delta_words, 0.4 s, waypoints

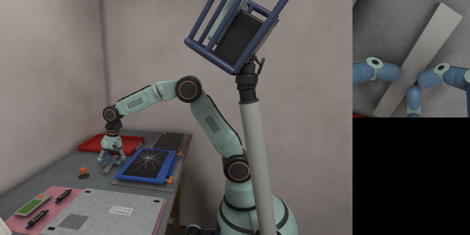R -308 448 814, -15 99 1, -99 -15 1, 19, tips 0 -22 132, 11 10 129, -11 11 130. Base. Camera 435, 0 26 97, 100 -2 0

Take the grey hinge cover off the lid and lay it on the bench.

R down 3 away 1 open 11t500495500i512504502m489503502 B500500500
